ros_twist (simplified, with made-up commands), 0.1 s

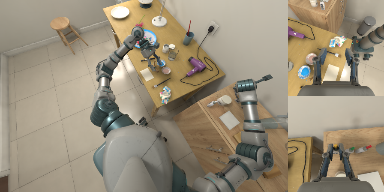R 774 -242 130, 69 -32 -65, -41 -91 2, 17. L 466 272 181, 0 -74 -67, -100 0 0, 56. Base. Camera 103 41 738, 26 25 -93, 69 -72 0

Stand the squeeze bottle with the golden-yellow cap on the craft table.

right_twist: {linear: {x: -0.001, y: -0.011, z: -0.004}, angular: {x: 0.00, y: 0.00, z: 0.00}}
right_gripper: {position: 0.011}
left_twist: {linear: {x: 0.000, y: 0.000, z: 0.000}, angular: {x: 0.00, y: 0.00, z: 0.00}}
left_gripper: {position: 0.056}
cmd_vel: {linear: {x: 0.000, y: 0.000}, angular: {z: 0.00}}
